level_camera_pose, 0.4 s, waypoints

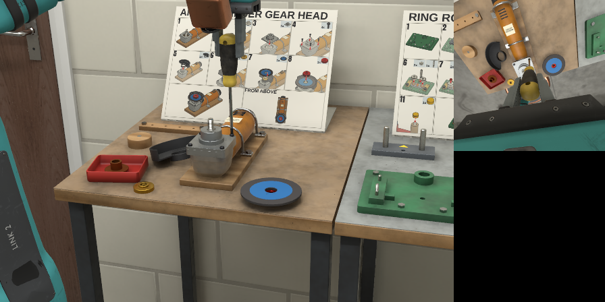R -3 273 1175, 0 100 0, 92 0 -39, 31. Camera 532, -1 38 93, 100 3 0
R499568544500600500592500461031

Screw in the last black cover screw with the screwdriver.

R499567544500600500597500524022
